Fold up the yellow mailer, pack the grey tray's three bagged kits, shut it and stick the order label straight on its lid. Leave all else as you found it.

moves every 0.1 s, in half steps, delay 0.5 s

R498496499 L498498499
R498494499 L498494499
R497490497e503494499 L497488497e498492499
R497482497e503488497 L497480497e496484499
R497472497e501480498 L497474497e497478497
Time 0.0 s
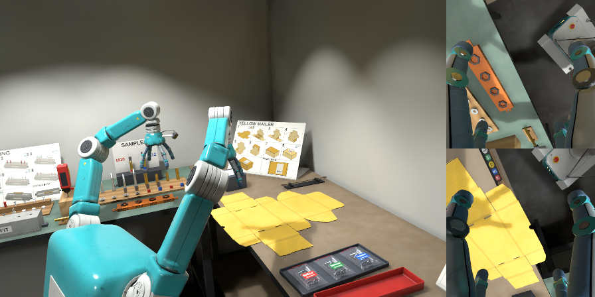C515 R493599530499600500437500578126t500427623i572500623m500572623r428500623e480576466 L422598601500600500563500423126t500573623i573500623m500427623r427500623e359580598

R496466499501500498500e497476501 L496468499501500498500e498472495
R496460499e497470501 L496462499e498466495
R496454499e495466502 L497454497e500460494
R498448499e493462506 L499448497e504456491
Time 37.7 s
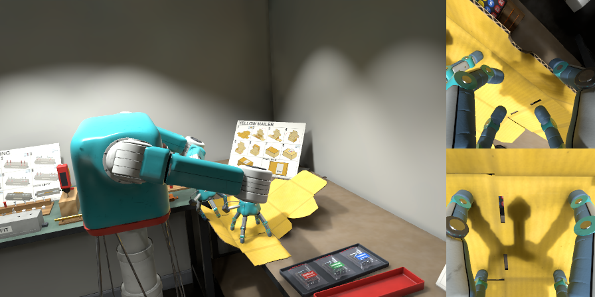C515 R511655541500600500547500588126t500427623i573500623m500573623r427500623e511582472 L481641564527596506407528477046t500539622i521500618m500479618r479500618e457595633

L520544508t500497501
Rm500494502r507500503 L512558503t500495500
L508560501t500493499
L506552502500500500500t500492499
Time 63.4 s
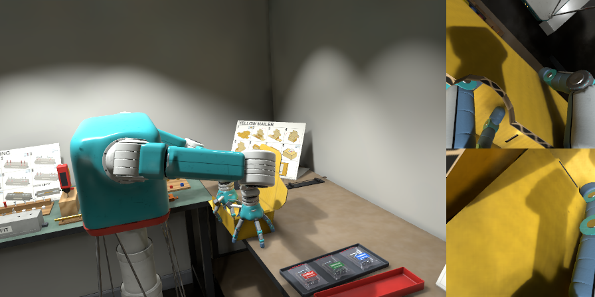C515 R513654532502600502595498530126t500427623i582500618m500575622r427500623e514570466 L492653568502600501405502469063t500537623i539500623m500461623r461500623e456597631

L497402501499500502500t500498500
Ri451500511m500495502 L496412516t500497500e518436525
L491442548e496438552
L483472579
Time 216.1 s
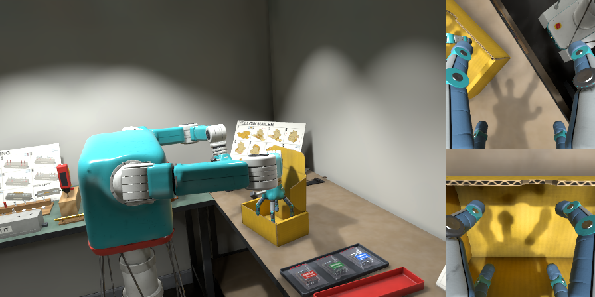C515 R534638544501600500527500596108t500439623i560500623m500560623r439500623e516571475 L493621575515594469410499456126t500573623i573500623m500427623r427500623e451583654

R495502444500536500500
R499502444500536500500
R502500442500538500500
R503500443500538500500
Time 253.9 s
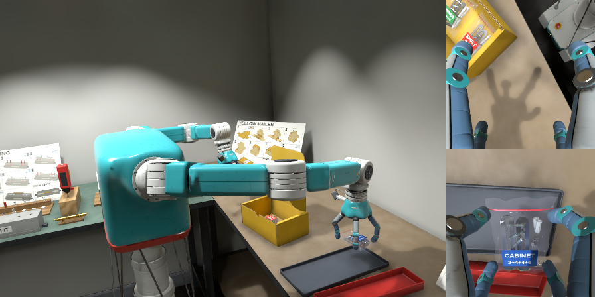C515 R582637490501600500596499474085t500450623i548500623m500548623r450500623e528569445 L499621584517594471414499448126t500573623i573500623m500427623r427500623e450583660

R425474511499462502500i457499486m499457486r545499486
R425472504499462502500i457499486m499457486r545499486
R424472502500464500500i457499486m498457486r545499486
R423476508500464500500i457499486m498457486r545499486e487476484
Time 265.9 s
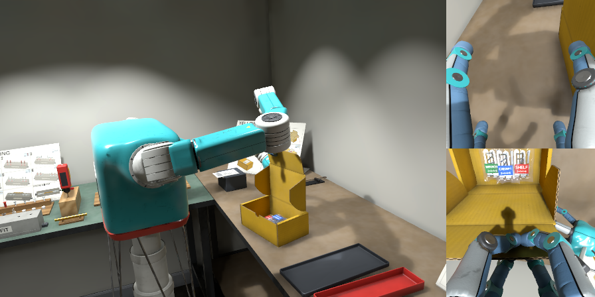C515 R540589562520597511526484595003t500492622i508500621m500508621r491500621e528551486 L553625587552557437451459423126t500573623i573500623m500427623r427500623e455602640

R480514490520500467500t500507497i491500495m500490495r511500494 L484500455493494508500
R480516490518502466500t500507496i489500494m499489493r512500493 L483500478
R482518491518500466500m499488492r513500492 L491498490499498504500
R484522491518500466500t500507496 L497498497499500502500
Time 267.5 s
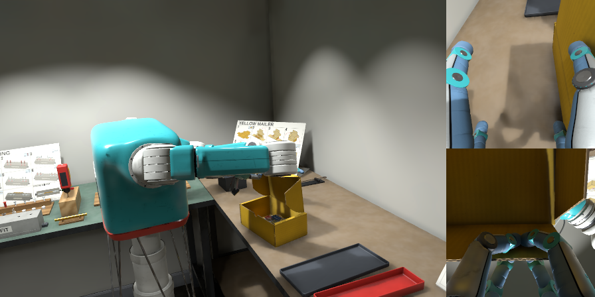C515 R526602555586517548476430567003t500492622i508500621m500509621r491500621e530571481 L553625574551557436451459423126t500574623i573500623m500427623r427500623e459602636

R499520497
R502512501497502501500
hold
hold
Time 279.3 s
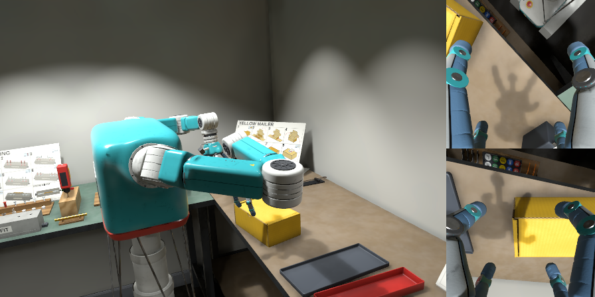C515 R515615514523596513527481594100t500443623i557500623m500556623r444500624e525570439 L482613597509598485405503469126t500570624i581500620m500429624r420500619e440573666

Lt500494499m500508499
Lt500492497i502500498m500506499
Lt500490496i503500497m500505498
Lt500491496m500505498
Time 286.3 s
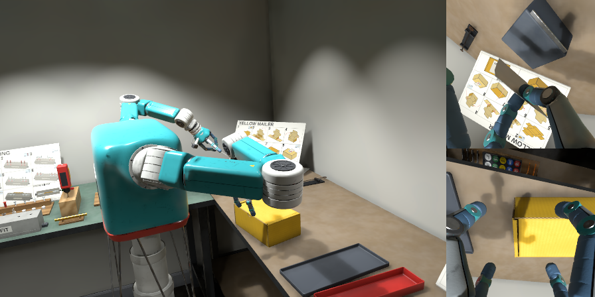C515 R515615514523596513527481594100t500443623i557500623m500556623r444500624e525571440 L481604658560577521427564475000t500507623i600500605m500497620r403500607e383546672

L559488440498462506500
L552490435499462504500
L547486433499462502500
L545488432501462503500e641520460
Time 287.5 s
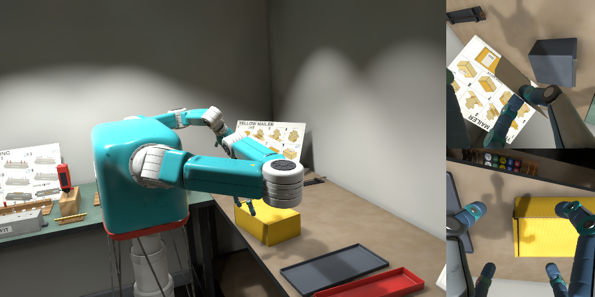C515 R515615514523596513527481594100t500443623i557500623m500556623r444500624e525570440 L505600629536580549454561435000t500506622i600500605m500498620r403500607e449563661

hold
hold
B499500497
B497500489
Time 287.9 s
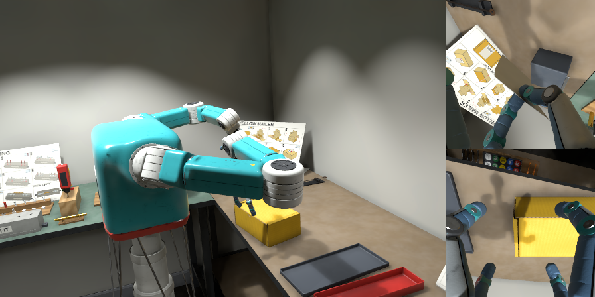C515 R516615514523596513527481594100t500443623i557500623m500556623r444500624e525570439 L514599617525576560472565429000t500506622i600500605m500498620r403500607e463557648

B494500476
L497496497 B490500463
B487499453
R497498497 L499496497 B485498443
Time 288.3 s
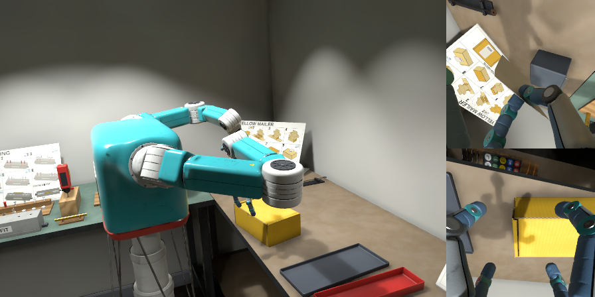C515 R515615514523597513527481594100t500443623i557500623m500556623r444500624e525570439 L513599617525577559472564429000t500506622i600500605m500498620r403500607e463557648

B483497432
B480495422
L498496499 B479494413
L498496499 B479492402
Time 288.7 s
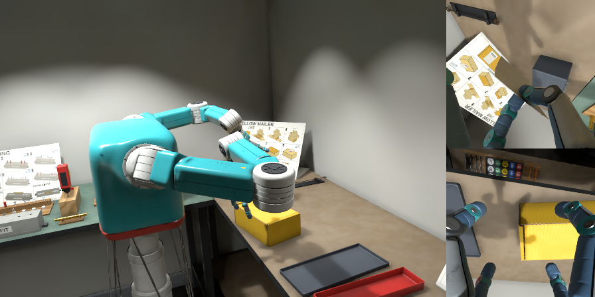C515 R511615507524596511534481592100t500443623i557500623m500556623r444500624e512570430 L516599609530577557467564431000t500506622i600500605m500498620r403500607e469558643

R499498497500502500500 B479491397
B479489397
B481487401
B483485407
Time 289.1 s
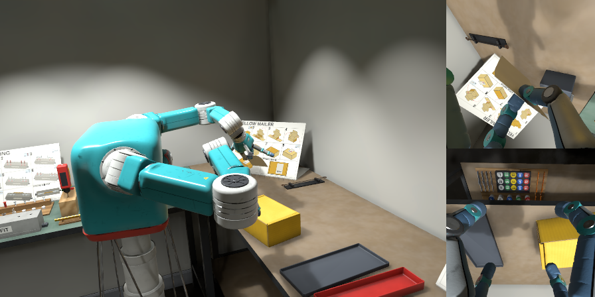C515 R498615492525596507548481586100t500443623i557500623m500556623r444500624e486570415 L520599593538577552456564437000t500506622i600500605m500498620r403500607e479557633

B486483414
B490481422
B493480433
R502498501 B496478449
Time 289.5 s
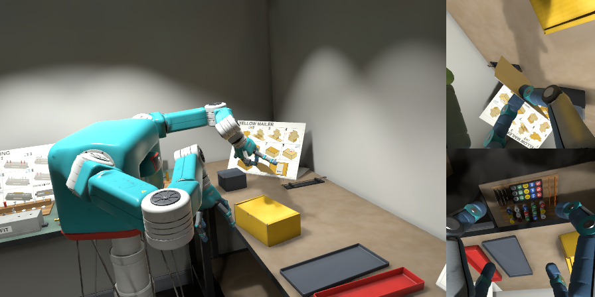C515 R479615475526596501566481573100t500443623i557500623m500556623r444500624e451570402 L522598568549577542444564448000t500506622i600500605m500498620r403500607e490557616

B499477468
R502498501500498500500 L501498503
hold
L497498503
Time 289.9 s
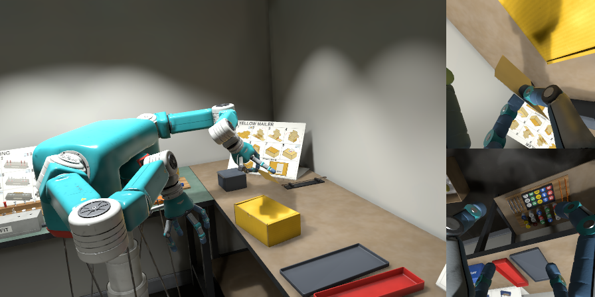C515 R462615465526596497577481561100t500443623i557500623m500556623r444500624e425570398 L521598549555577533436564458000t500506622i600500605m500498620r403500607e498557602

L494496504
hold
R502498501
hold
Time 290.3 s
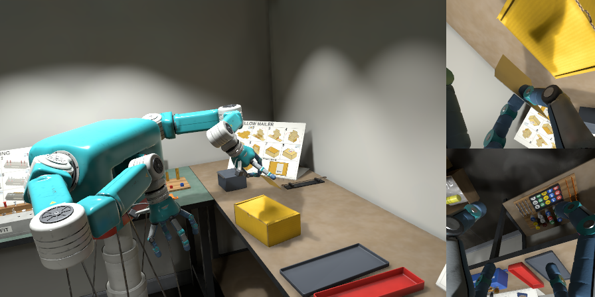C515 R457615460526596495581481555100t500443623i557500623m500556623r444500624e416570397 L522599540557577529433564463000t500506622i600500605m500498620r403500607e502557597

hold
L497502501 B500500500
L499528497e500500494
L498550495e498492488
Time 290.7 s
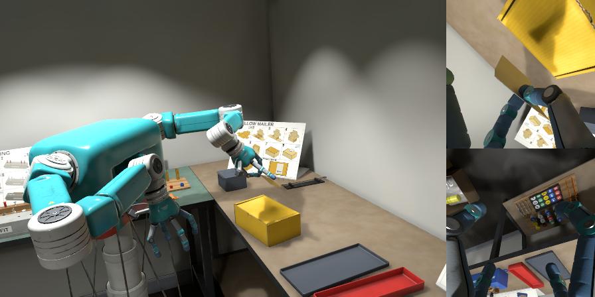C515 R457615460526596495581481555100t500443623i557500623m500556623r444500624e417570397 L521599541557577529433564463000t500506622i600500605m500498620r403500607e502557597

L501536496e499494491
L501512498e500498496
hold
L497496501
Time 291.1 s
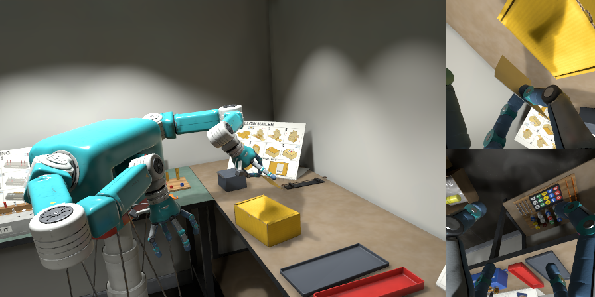C515 R457615461526596495581481555100t500443623i557500623m500556623r444500624e416570397 L521600541557577529433564463000t500506622i600500605m500498620r403500607e502558597

L501502503
L516530504502498501500e500494500
Re500498500 L524560505e498488488
L507562499500498500500e500500485
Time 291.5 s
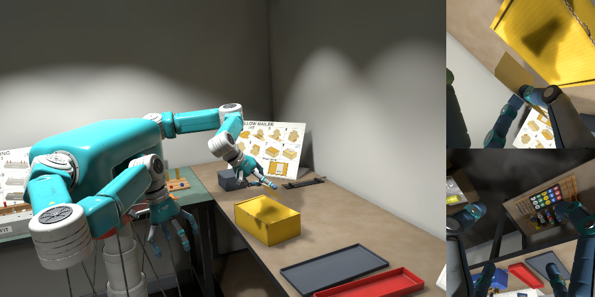C515 R457615460526596495581481555100t500443623i557500623m500556623r444500624e416570397 L522607540557577529433564463000t500506622i600500605m500498620r403500607e502557596

L484554491e499522476
L475546488
L478544491
L483538493495500507500
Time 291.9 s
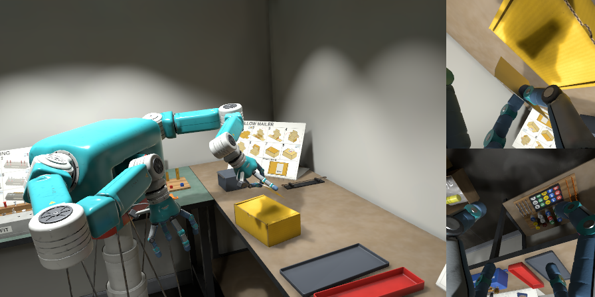C515 R457615461526596495581481555100t500443623i557500623m500556623r444500624e417570397 L524611540557577530433564463000t500506622i600500605m500498620r403500607e502555595

L491530496491500516500
L496524499486500524500
L497518501484500530500
L497514501483500532500
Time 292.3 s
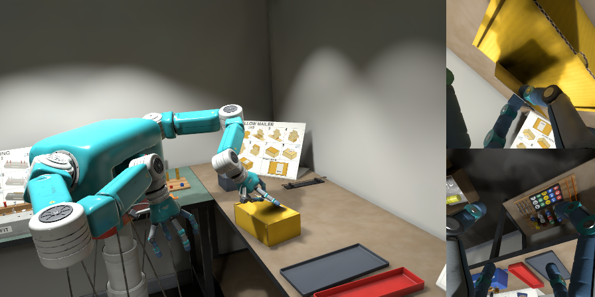C515 R457615460526596495581481555100t500443623i557500623m500556623r444500624e417570397 L522624539557577530433564463000t500506622i600500605m500498620r403500607e502561590

L498510499483500532500
L501508503482500534500t500497500
L503510503482502534500t500496499
L503512503482500534500t500493498
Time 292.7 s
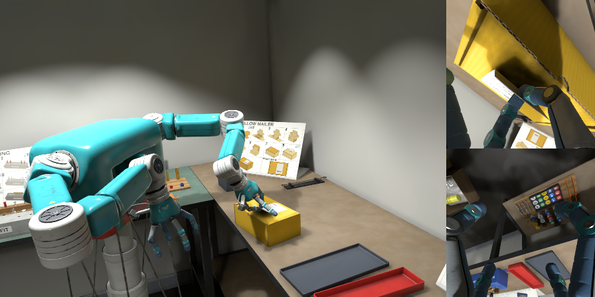C515 R457615460526596495581481555100t500443623i557500623m500556623r444500624e417570397 L520631538545586524425552458000t500506622i600500605m500497620r403500607e502565595

L503514503482500534500t500488495
L503514503481500536500t500482491
L503516503481500536500t500477485
L503520503481500536500
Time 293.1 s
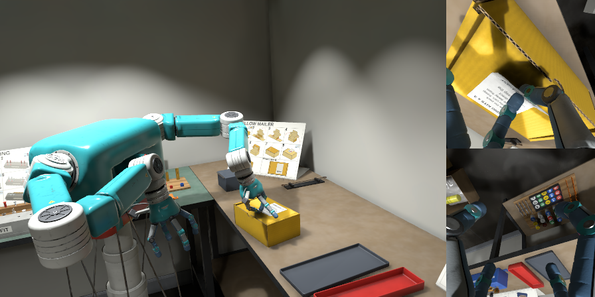C515 R457615461526596495581481555100t500443623i557500623m500556623r444500624e417570397 L520632537524596512416527453000t500509624i600500605m500496620r403500607e502567603

L499524502481500536500
L496526499483502536500t500501500
L494528498484502535500
L493528497488500523500
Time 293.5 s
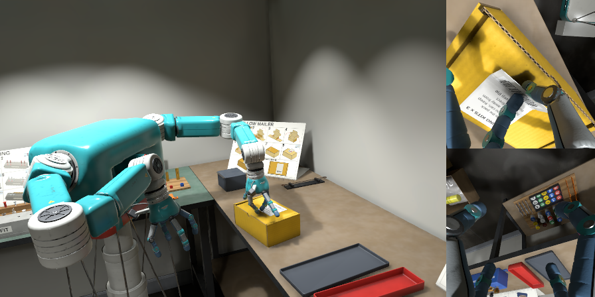C515 R457615461526596495581481555100t500443623i557500623m500556623r444500624e417570397 L520631538501600499413500451001t500509625i600500605m500495619r403500607e501569608

Lt500489496
Lt500479491
Lt500477490
Lt500488493m500495504
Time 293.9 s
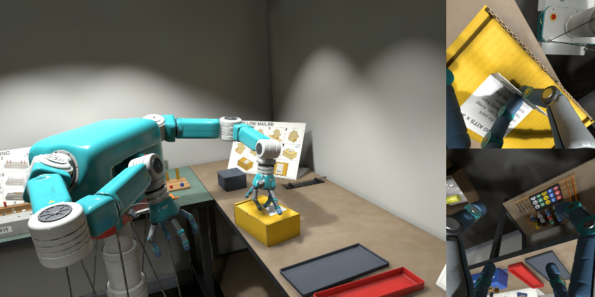C515 R457615461526596495581481555100t500443623i557500623m500556623r444500624e417570397 L522631538477596486416473453002t500509624i600500605m500495619r403500607e500574610

Lt500510498m500495505
Lt500516501m500495504
Lt500528504
Lt500528502m500495504
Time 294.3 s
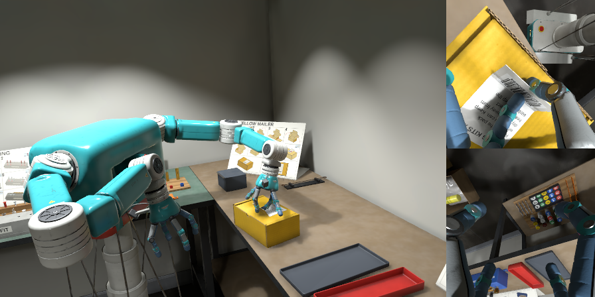C515 R457615461526596495581481555100t500443623i557500623m500556623r444500624e417570397 L522631538472594482418466454006t500515626i600500605m500496618r403500607e500575610

Lt500528500m500495504
Lt500528496m500491505
Lt500528493m500488506
Lt500523492m500485507
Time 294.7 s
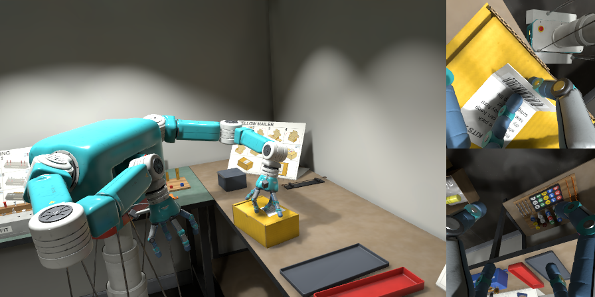C515 R457615460526596495581481555100t500443623i557500623m500556623r444500624e417570397 L521633538471594482418466454018t500526625i600500605m500494620r403500607e500576610

Lt500513494m500484507
Lt500504497m500483507
hold
hold
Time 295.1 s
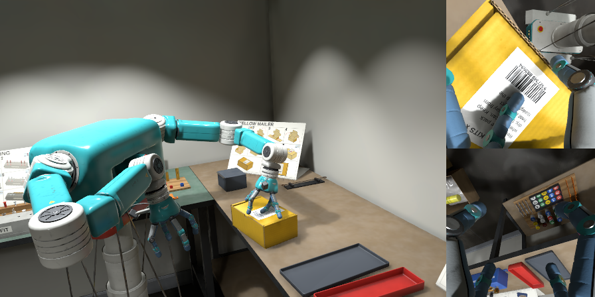C515 R457615460526596495581481555100t500443623i557500623m500556623r444500624e417570397 L521634538471594482418466454052t500561625i600500605m500496620r403500607e500576610

L497498501510500487500
L499492502518500473500m500483507
L513488512517502474500m500484506
L529490520512500481500m500488505
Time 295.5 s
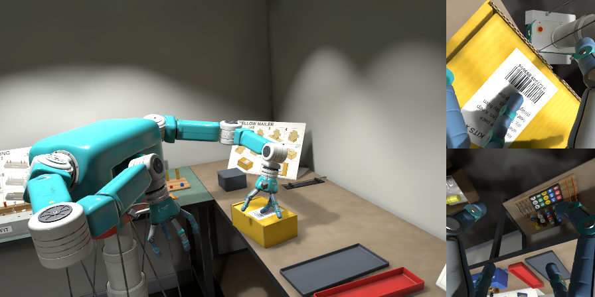C515 R457615460526596495581481555100t500443623i557500623m500556623r444500624e417570397 L521633538470594482418465454070t500578618i600500605m500495620r403500607e500576610

L526508517506500490500m500496501
L512520507m500501499
L503510503
L499494502
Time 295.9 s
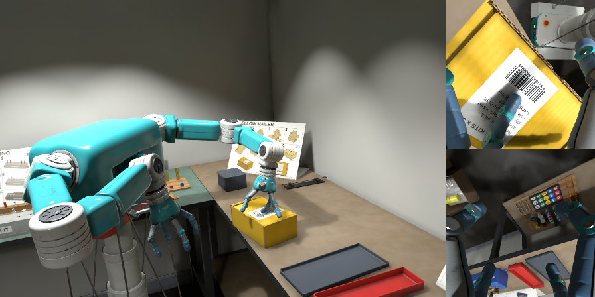C515 R457615460526596495581481555100t500443623i557500623m500556623r444500624e417570397 L521632538482598489415479453076t500578618i600500605m500489624r403500607e500572610

L510488508
L523490513m500497502
L519506512t500496502
L509518506t500493503
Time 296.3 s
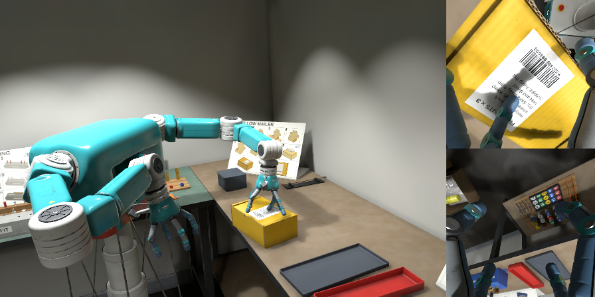C515 R457615461526596495581481555100t500443623i557500623m500556623r444500624e417570397 L526633541488599493413486452074t500578618i600500605m500490621r403500607e501572610

L501508503t500493503
L498494499t500496502
L510488506
L523490513m500497502
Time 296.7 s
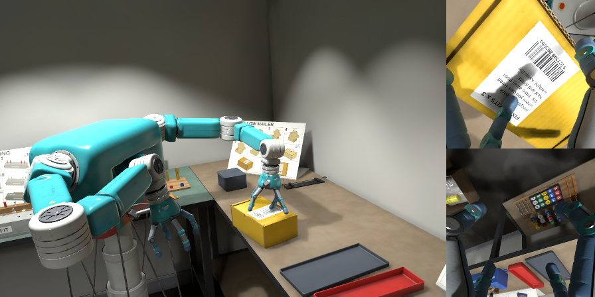C515 R457615461526596495581481555100t500443623i557500623m500556623r444500624e417570397 L529632543488599493413486452078t500578618i600500605m500486624r403500607e501572610

L519506512
L507518505t500498501
L499508502
L491494496m500496502
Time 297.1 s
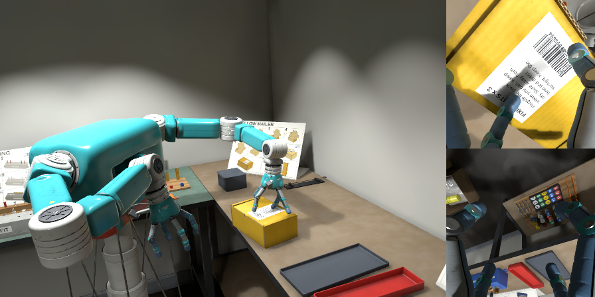C515 R457615460526596495581481555100t500443623i557500623m500556623r444500624e417570397 L530632543488599493413486452069t500571622i600500605m500489623r403500607e501571610

L467490485
L441492470
L427496462
L429500463e501500492
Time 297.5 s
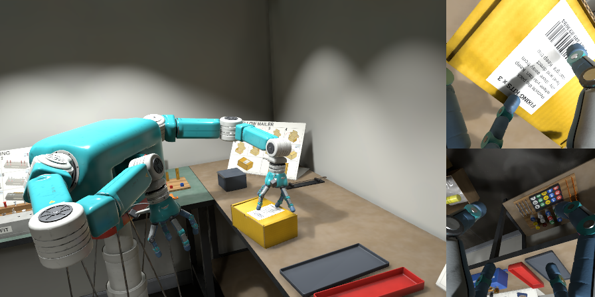C515 R457615461526596495581481555100t500443623i557500623m500556623r444500624e417570397 L534633545488599493413486452065t500569623i600500605m500491621r403500607e501572609

L451512476t500499500e500502494
L477518488
L488508497
L490494498
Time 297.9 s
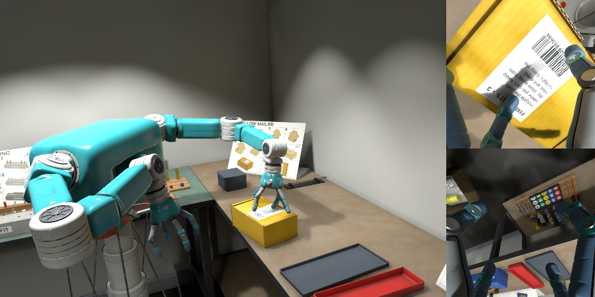C515 R457615460526596495581481555100t500443623i557500623m500556623r444500624e417570397 L526631541488599493413486452068t500569623i600500605m500487624r403500607e501572609

L483490493
L475494488m500498501
L478508489
L489520496
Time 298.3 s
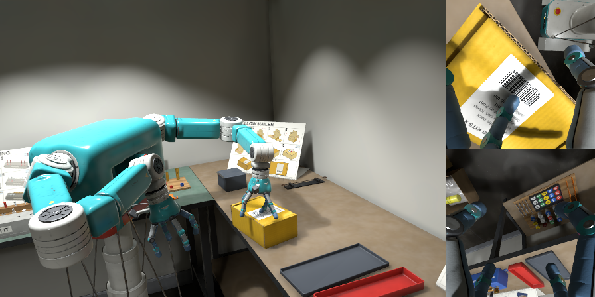C515 R457615461526596495581481555100t500443623i557500623m500556623r444500624e417570397 L517633536488599493413486452064t500568623i600500605m500490621r403500607e501572608

L494518500
hold
hold
L495496502501500498500
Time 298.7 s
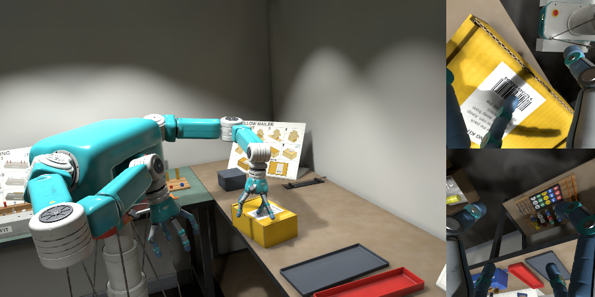C515 R457615460526596495581481555100t500443623i557500623m500556623r444500624e417570397 L514633534488599493413486452066t500568623i600500605m500488623r403500607e501572608

L497484503502502494500
L500482504506506485500
L502486505510508474500m500498501
L500494506515510469500
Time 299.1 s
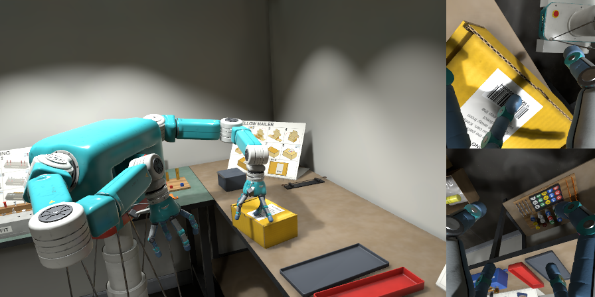C515 R457615461526596495581481555100t500443623i557500623m500556623r444500624e417570397 L514634534489599493413486452062t500568623i600500605m500493620r403500607e501573607

L500496506515510469500
L501498507513510468500
L501496507513510468500
L501498509513510468500
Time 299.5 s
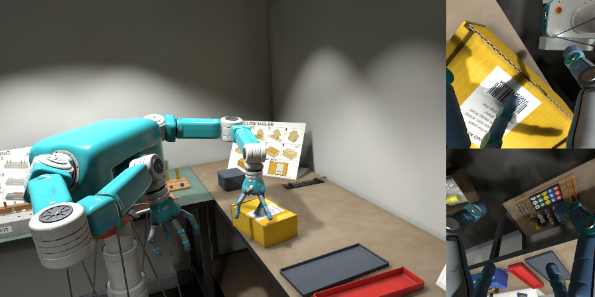C515 R457615461526596495581481555100t500443623i557500623m500556623r444500624e417570397 L514632535496600496411495454066t500567623i600500605m500488623r403500607e501570607

L503498510513510468500
L505498509511508472500
L509498510512508477500e502490486
L514498512
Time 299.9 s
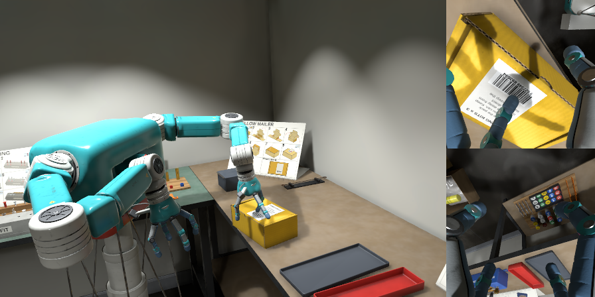C515 R457615460526596495581481555100t500443623i557500623m500556623r444500624e417570397 L515632536520598506410521461067t500567623i600500605m500488623r403500607e502567604

L522498515501502496500
L527498518
L529498518
L530498516t500502500
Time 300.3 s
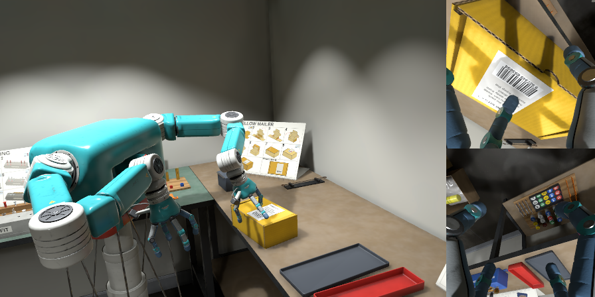C515 R457615460526596495581481555100t500443623i557500623m500556623r444500624e417570397 L516631538541590512415543470067t500567623i600500605m500488623r403500607e502565601

L526498515t500504500
L515498510
Lt500503500
Lt500503499
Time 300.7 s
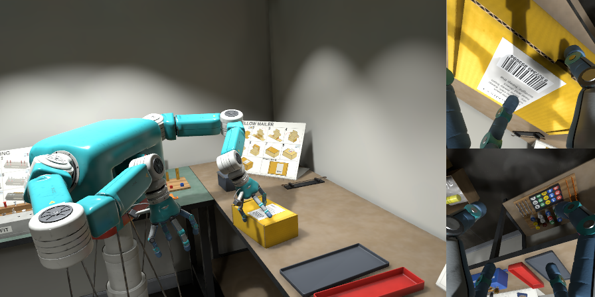C515 R457615461526596495581481555100t500443623i557500623m500556623r444500624e417570397 L522631541545588514416547473067t500568623i600500605m500488623r403500607e502565604

Lt500501500
L496494499t500496501
L484480491t500494501
L469460485t500495501
